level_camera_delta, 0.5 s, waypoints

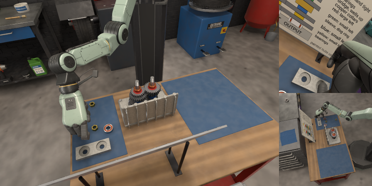R -234 528 343, 1 100 2, 20 2 -98, 28, tips 22 23 128, 22 89 131, 8 52 90, -13 49 79. Base. Camera 666, -4 70 71, 100 6 0

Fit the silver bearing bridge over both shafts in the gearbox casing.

R471516469498488502499t500500500m500500500r500500500 B500500500
